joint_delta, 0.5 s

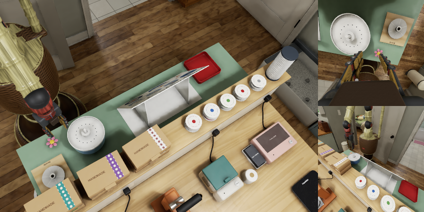R joints 2 3 31 111 -1 34 -9, 479 -21 969, 1 -1 -100, 13 -99 1, 56. Torso joints 245. Base. Camera 1043 -52 2114, -29 35 -89, 66 75 8

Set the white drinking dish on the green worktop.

R400568487421506523733501 B500500500
